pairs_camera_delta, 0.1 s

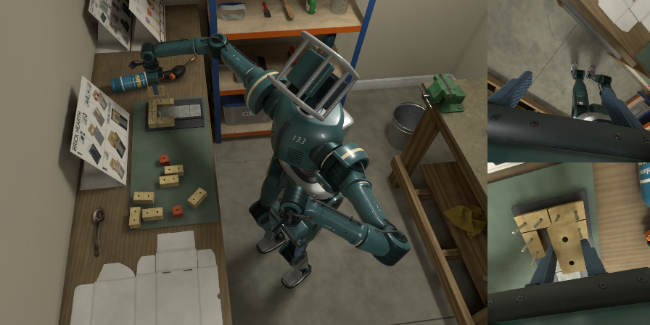R -406 -341 1887, -1 59 80, -14 -80 59, 38. L 123 220 1209, -2 59 80, -56 -67 48, 110. Base. Camera 1478, 2 -59 -80

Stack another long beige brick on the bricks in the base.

R: position x=-16 y=-17 z=+13 rotation rx=+0.5 ry=+0.3 rz=+0.4 grip=-10 | L: position x=+0 y=+0 z=+0 rotation rx=+0.0 ry=+0.1 rz=+0.0 | base forward=+0 left=+0 turn_left=+0.0
